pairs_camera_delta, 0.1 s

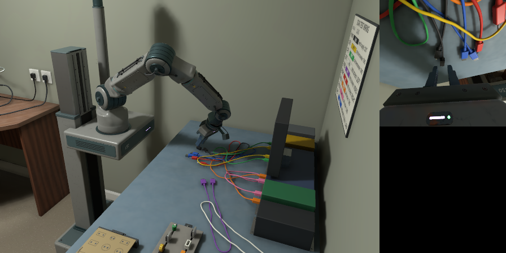R 51 75 1412, -39 65 66, -66 30 -69, 24. Base. Camera 710, 3 -90 -43

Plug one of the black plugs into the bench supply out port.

position x=-2 y=+21 z=+10 rotation rx=-1.1 ry=+0.2 rz=-1.5
